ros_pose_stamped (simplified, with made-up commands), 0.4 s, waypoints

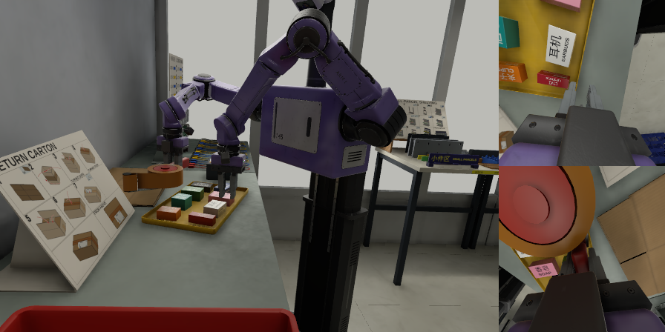R 391 -298 122, 0 0 -100, 58 -82 0, 26. L 314 -77 101, -1 1 -100, -64 77 1, 24. Base. Camera 845 707 438, -59 -76 -25, -80 60 5
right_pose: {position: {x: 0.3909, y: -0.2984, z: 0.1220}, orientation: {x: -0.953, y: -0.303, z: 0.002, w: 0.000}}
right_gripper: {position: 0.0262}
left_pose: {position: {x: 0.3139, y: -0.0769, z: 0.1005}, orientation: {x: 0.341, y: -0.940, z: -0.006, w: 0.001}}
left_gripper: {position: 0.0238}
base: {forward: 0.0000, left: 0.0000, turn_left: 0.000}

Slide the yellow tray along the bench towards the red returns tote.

right_pose: {position: {x: 0.3906, y: -0.2978, z: 0.1235}, orientation: {x: -0.953, y: -0.303, z: -0.002, w: 0.003}}
right_gripper: {position: 0.0163}
left_pose: {position: {x: 0.3134, y: -0.0834, z: 0.0196}, orientation: {x: 0.332, y: -0.943, z: 0.000, w: 0.001}}
base: {forward: 0.0002, left: 0.0000, turn_left: 0.000}
